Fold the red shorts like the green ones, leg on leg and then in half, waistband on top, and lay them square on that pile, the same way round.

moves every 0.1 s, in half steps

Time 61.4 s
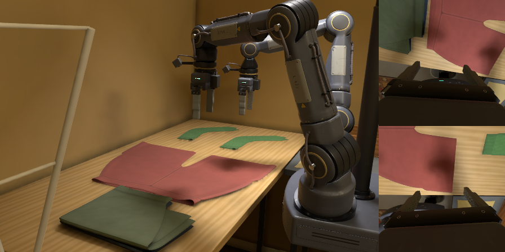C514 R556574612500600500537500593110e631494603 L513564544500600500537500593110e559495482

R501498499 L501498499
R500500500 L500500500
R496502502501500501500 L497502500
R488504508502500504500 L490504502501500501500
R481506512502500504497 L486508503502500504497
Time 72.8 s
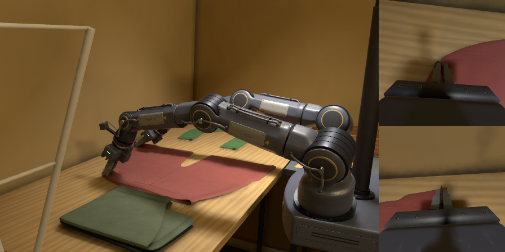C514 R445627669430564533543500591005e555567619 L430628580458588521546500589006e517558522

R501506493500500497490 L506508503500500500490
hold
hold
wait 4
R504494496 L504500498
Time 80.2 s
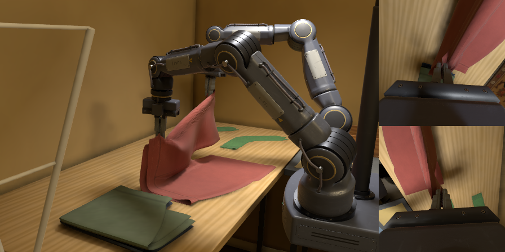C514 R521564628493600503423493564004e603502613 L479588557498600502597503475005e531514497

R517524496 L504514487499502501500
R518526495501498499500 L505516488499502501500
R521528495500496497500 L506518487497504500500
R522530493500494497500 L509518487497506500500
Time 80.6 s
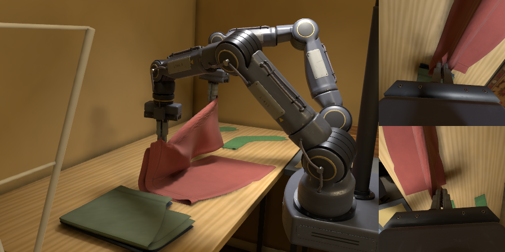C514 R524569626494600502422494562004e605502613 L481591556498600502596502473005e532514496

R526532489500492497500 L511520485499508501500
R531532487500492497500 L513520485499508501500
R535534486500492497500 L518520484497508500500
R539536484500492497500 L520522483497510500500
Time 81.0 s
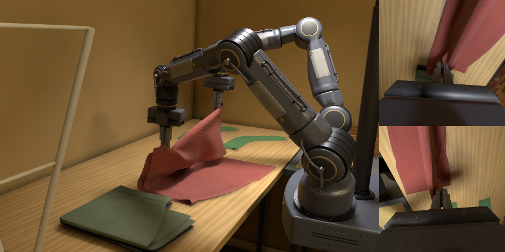C514 R530576623496600501418496557004e609501613 L484595554499600502595502467005e532513494

R542534481500492497500 L523524483497510500500
R544536478498490496500 L526526483497510500500
R546538479498490496500 L526526483499510501500
R546540479501490496500 L526526480499508501500
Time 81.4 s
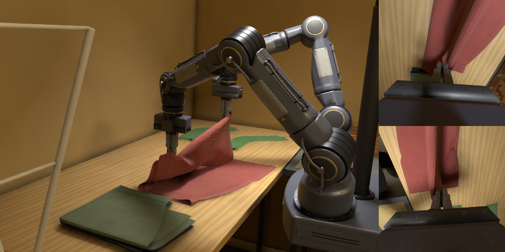C514 R538584619497600500414498551004e614499612 L490600551499600501592501461005e533512492

R549542479501492496500 L526528480497508500500
R547544478500494497500 L526528480497508500500
R547548481500494497500 L525530482
R547548481500496497500 L525530482499504501500
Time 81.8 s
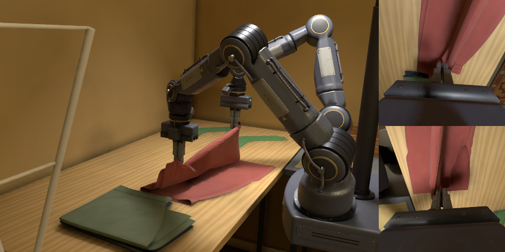C514 R547593614499600500411499546004e617498611 L495606548499600500590501456005e534511490

R544548481500498497500 L523530483
R542548481 L522528482499502501500
R540548483 L520528483
R538544485 L519526485
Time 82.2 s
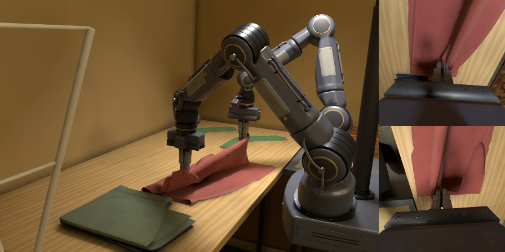C514 R555603610500600499411500546004e619498611 L500612546499600500589501454005e534510489

R533544487 L516526485
R533544487 L515524487
R531542487 L515524487
R529540489 L514522488
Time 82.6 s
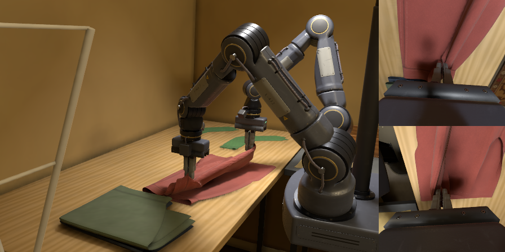C514 R561612607500600499411500546004e617498611 L504617544499600500589501454005e534510489

R525538490 L511520488
R524536492 L509520490
R521532492 L508518491
R520526493 L505514491
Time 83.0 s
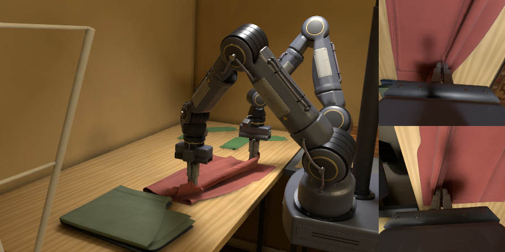C514 R565619605500600499411500546004e614500613 L506621542499600500589501454005e534511490

R514516497 L504508493
hold
hold
R504502501
R504500501
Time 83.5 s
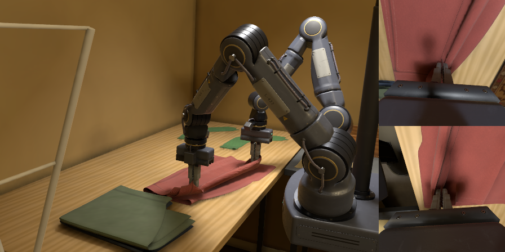C514 R566621605500600499411500546004e613500613 L507622542500600500589500454005e534511490

R497492503 L493496499
R489484506 L490490502
R482478508501498499500 L487486505499502501500
R479474508 L486484506
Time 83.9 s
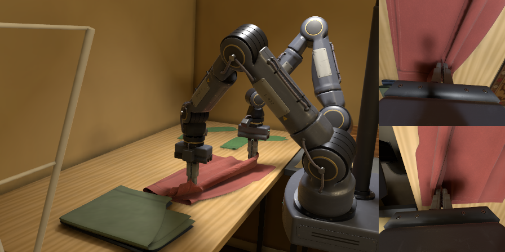C514 R563618606500600500411500545004e614500613 L506620543499600500588500453005e534511490

R476472508500496500500 L485484508500502500500
R471468511500496500500 L483482509500504500500
R467466513500494500500 L482480511499506501500
R464464513500492500500 L481478512499508501500
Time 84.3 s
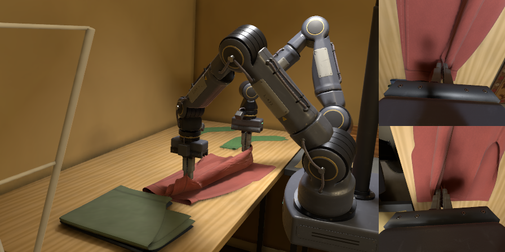C514 R556611608500600500409500541004e614499612 L502617545499600499587500450005e533511490

R461462513500492500500 L478476515501508501500
R458460516500490500500 L478476515500510500500
R454456518500488500500 L477474517500512500500
R453454519500486500500 L474472517500514500500
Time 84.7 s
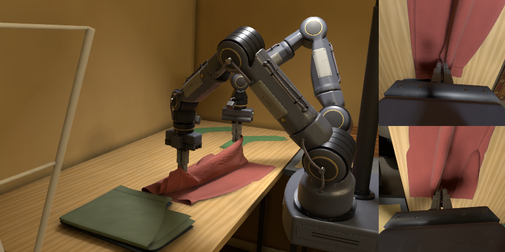C514 R547602612500600499406501534004e613500613 L497611549500600500583500444005e532512491

R449454521500486500500 L471472517500514500500
R446452521500486500500 L470470518500514500500
R446454521500484500500 L468470520499516501500
R447454522501482501500 L470472518500518503500
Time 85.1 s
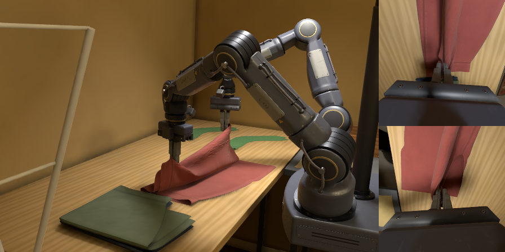C514 R535593617501600499403501523004e608502614 L490606553499600499576500435005e530515493

R450460522501482501500 L473474518501518501500
R454462521500484500500 L472474515500516500500
R454462521500484500500 L472474515500516500500
R458464519500484500500 L472476515500516500500
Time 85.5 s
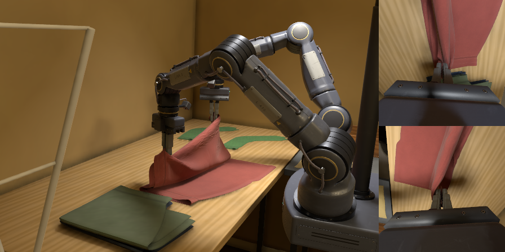C514 R525585621501600499401501512004e601505616 L484600557499600500568500426005e528517495

R461468519501486501500 L477478514500516500500
R463474517501486501500 L478482512501514501500
R467478516500488500500 L479484511500512503500
R471480514500488500500 L481488509499510501500
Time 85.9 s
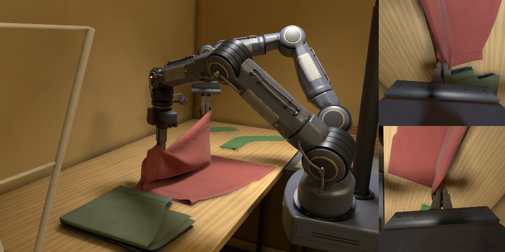C514 R517580625501600499400501502004e595508617 L479597560499600500560501420005e526520498

R474484514501490501500 L482490508500510500500
R475486513501492501500 L483492506500508500500
R478486510500494500500 L485492505500506500500
R481488509500494500500 L489492506500506500500
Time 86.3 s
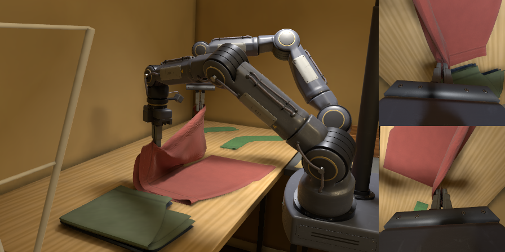C514 R512577628500600499400500497004e590511618 L476596562499600500556500417005e525523501

R483490509 L489494506
R485492508501496501500 L490494505499504501500
R487494505 L492496503
R490496505 L493496502
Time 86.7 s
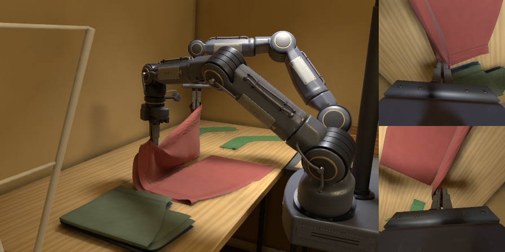C514 R509576629500600500400500495004e587513618 L473595563499600499554500416005e524525503

hold
hold
hold
hold
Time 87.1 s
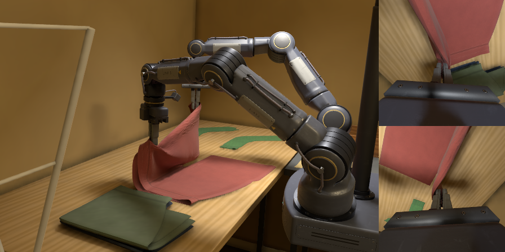C514 R508576630500600500400500495004e586514618 L473595563499600499554500416005e524525504

hold
R500498500
L500500497
R501498501
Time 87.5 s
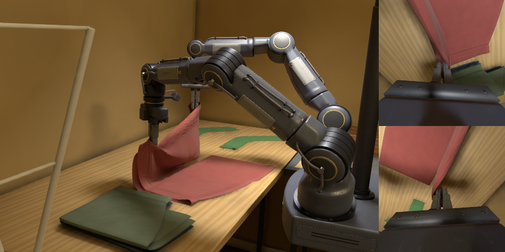C514 R508576630500600500400500495004e586514618 L473595563499600499554500416005e524525504

hold
hold
hold
hold
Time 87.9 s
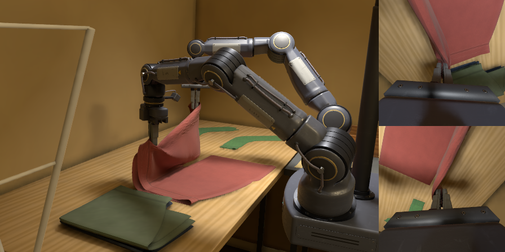C514 R508576630500600500400500495004e586514618 L473595563499600499554500416005e524525504

hold
hold
hold
hold
hold
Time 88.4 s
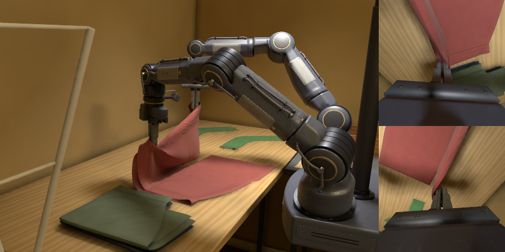C514 R508576630500600500400500495004e586514618 L473595563499600499554500416005e524525504

hold
hold
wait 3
R504498498499500499500 L503498497503500500500
R504498498497502500500 L504498496503498500500
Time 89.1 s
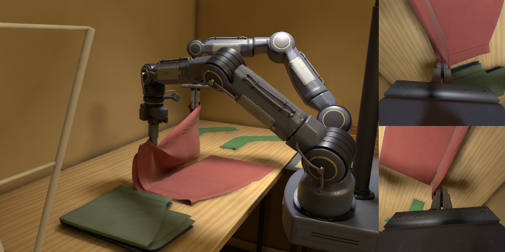C514 R508576630500600499400500495004e586514618 L473595563499600500554500416005e524525503

R506500497496504502500 L504498496503496497500
R507500498493506502500 L506498497504496496500
R507500498490506502500 L507500498507494495500
R507498498489510503500 L506498497508490494500
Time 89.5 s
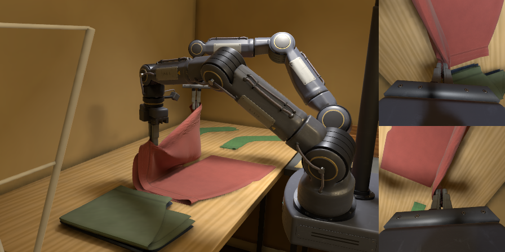C514 R509577630499600494400499499004e587514619 L474595563502600503558502418005e523525501

R508500497485512505500 L506500497511488491500
R508500497482514505500e517508523 L506500497514486491500
R508502497480516507500 L507500495515482489500
R508502497476520508500 L507500495518480486500
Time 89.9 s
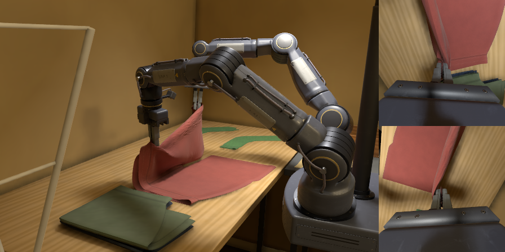C514 R510577630494598482401495510004e591515623 L475595562508599513566505425005e522525497

R510502495473522508500 L507500495519478485500
R511502497471522508500 L508500494519478485500
R513502495471524508500 L510500495522476485500
R513502495471524508500 L508500494522476485500
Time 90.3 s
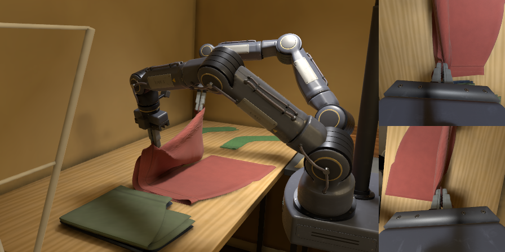C514 R512578629483592465404493527004e597515628 L476596562515595529578507438005e521525489

R511502494472524510500 L507500495520476483500
R511504497472524510500 L507502495520478483500
R514504497473522508500 L508502494519478485500
R514504494475520507500 L510502492518480486500
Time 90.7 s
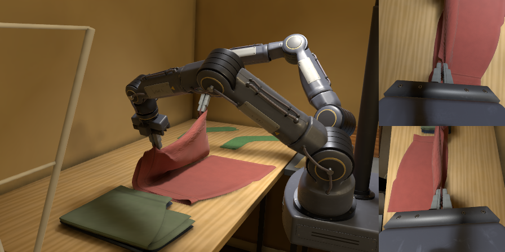C514 R514579629471582451410494544004e604515631 L477596561519587545588505452005e520525481

R514504494476518508500 L508502491516480488500
R513506495480516507500 L507502493515484489500
R514506494482514505500 L507502495512486492500
R514504494486512503500 L507502495510488492500
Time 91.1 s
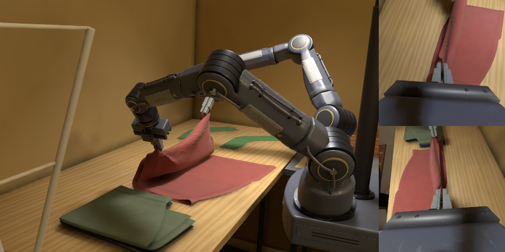C514 R517581627461572443417498555004e610515633 L479597560520580556593502464005e520526474

R514504497489510503500 L508502494508490494500
R513504495492506503500 L507502493507494495500
R511504494494504503500 L505504494506496497500
R510504495497504500500 L507502495503496497500
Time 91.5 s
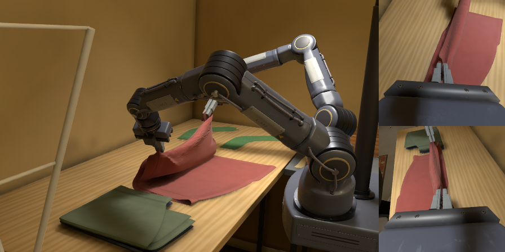C514 R519582627456568441420500560004e614515634 L480598559520577561595500469005e520526470

R510502495 L507502495
hold
hold
hold
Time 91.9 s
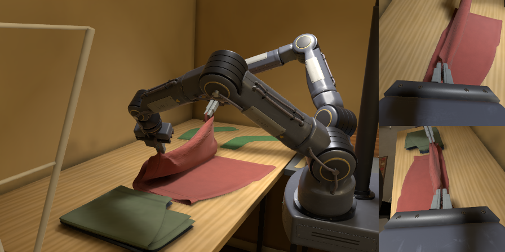C514 R520582626456567441420501560004e614515634 L480598559519576562595500470005e520526470

hold
hold
hold
hold
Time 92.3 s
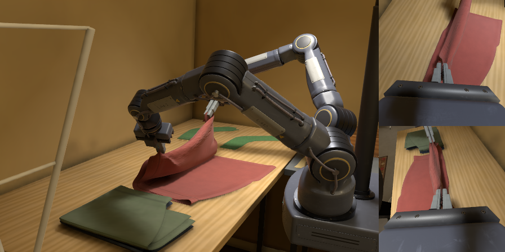C514 R520582626456567441420501560004e614515634 L480598559519576562595500470005e520526470

hold
hold
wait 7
R507502495 L504500496
R514504494499498501500 L508502494500502500500
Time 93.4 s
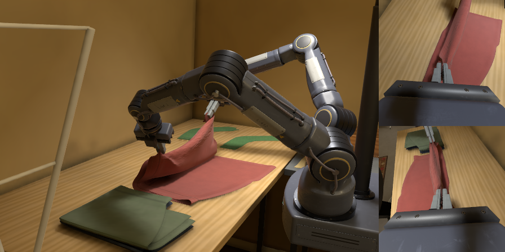C514 R521583626456567441420501560004e615515634 L481599558519576562595500470005e521526470

R519506491499496501500 L512504492500504500500
R521506489500494500500 L512504492500506500500
R522508488500490500500 L514504491500508500500
R525510487500486500500 L514506491500514500500
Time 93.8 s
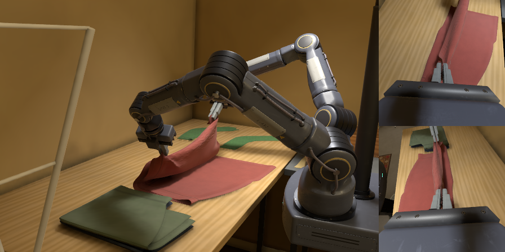C514 R525585624459567438417500555004e616514634 L483600557523576560594500465005e521526469

R526512489500484500500 L515508489499518501500
R528512487500480500500 L515508489499520501500
R529512486500474500500 L518508489499524501500
R529512486500472500500 L518510489499528501500
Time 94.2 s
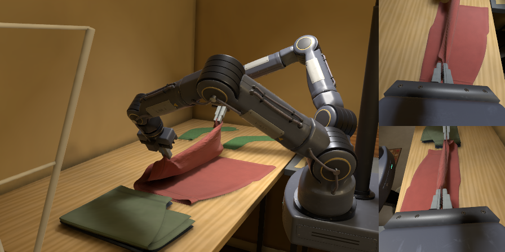C514 R530588621470567432409500541004e616516635 L486602555531577555587501450005e519528469

R530516484500468500500 L518512489500532500500
R529516486500468500500 L518510489500532500500
R530518484500466500500 L519510488499534501500
R532518486501466499500 L519510488499534501500
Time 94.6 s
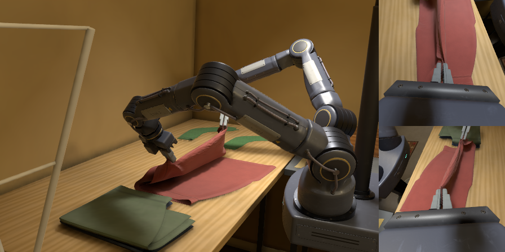C514 R536592618486567427402500519004e613520638 L490604553543578546573501431005e516532471

R532518486501468499500 L518512489499532501500
R529520486500470500500 L518512489499530501500
R529520486500474500500 L518510489499528501500
R529518486500476500500 L516510488497524500500
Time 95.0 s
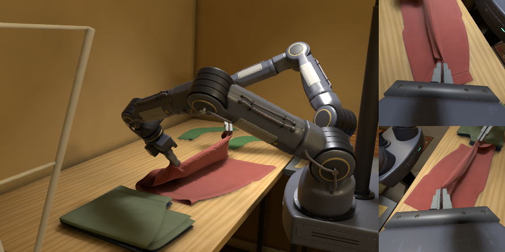C514 R542596616501567425400500499004e610523640 L494607551551578536557501418005e514536475

R528518487500480500500 L516512488499520501500
R525518487500484500500 L515510489499516501500
R524518489501488499500 L515510489499512501500
R522516490501490499500 L511508491500508500500
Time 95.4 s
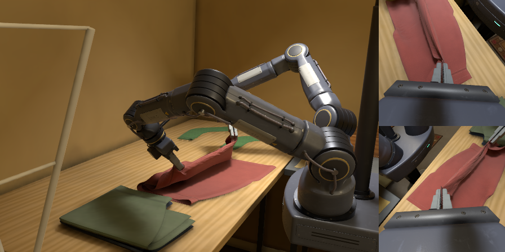C514 R547600613509567426401501488004e609524641 L496610550554579530548500412005e513537476

R520514493 L510508492500504500500
R517512494 L510506492
R511506497501498501500 L505502494499502501500
hold
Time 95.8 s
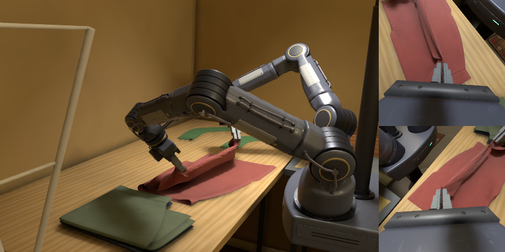C514 R550602612510567426401500486004e610524641 L498611549555579529546500411005e513537475

L500500497
hold
hold
R504498498 L501498496
R510502495 L505500494
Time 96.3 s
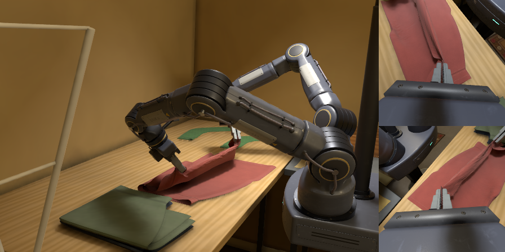C514 R550603612510567426401500486004e610524641 L498611549555579529546500411005e513537476

R515508492 L510504492
R521512489500502500500 L512508492500498500500
R525514487501504499500 L514508491
R526516486501504499500 L517510491499496501500
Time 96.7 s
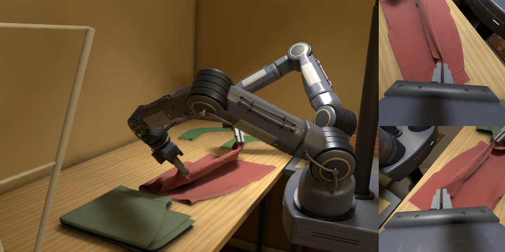C514 R553605610509567426401500488004e612523641 L500613548555578529547500412005e514536474

R528518485501504499500 L517510491499494501500
R530520484503506500500 L518512489499492501500
R530522484503510500500 L518512489499490501500
R530522484503510500500 L518512489499490501500
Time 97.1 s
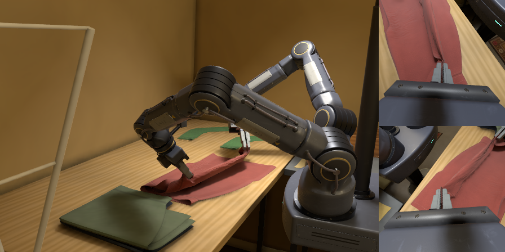C514 R559610607506568427400501493004e616521640 L504615546552579532552500414005e515534471

R530524484503510500500 L518514492497490503500
R529524483503508500500 L518514492497490503500
R528522485503508500500 L517512491500490503500
R526522486503508500500 L514512491500492503500
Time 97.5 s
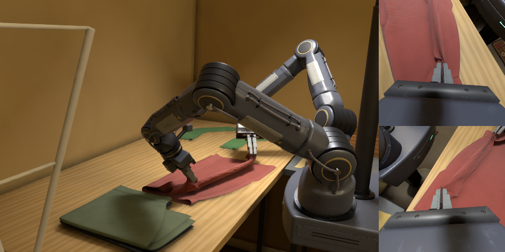C514 R564615604501569427400501499004e620520639 L507618545549580534558500418005e517532468

R526522486500506500500 L515512492499494501500
R522520488500504500500 L514512494500496500500
R519518488 L511510494500496500500
R517516491503502500500 L510508495
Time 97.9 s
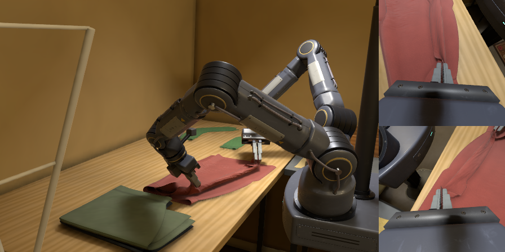C514 R569619601498569428400500503004e622520640 L510621544547580536561500420005e517532466

R515512492 L510506495
R510506495 L506504497
hold
hold
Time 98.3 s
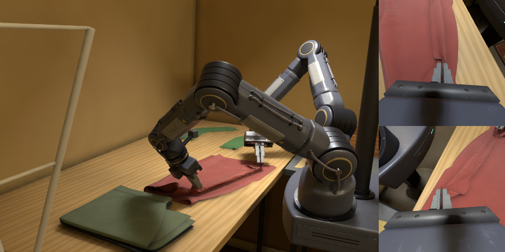C514 R571621600498569428400500504004e622520640 L511622543547581536561500421005e517532466

hold
R493488505 L496492502
R483478509500502500500 L489486503500498500500
R475472513 L485482505
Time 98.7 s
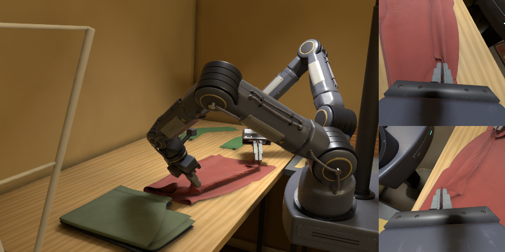C514 R568619601497569428400500504004e622520639 L510621544547581536561500421005e517532466

R472468515500502500500 L482480508500496500500
R468464517500504500500 L481478509500496500500
R467462519500506500500 L478476510501494501500
R463460520500508500500 L478476510501492501500
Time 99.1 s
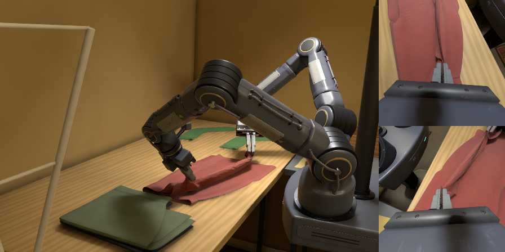C514 R561611605495569428400500507004e621518638 L505616546545580538564501423005e518531467

R460458520500510500500 L475474513500490500500
R457458523500512500500 L474472514500488500500
R454458523500514500500 L472474513500486500500
R454456523500516500500 L472474513500484500500
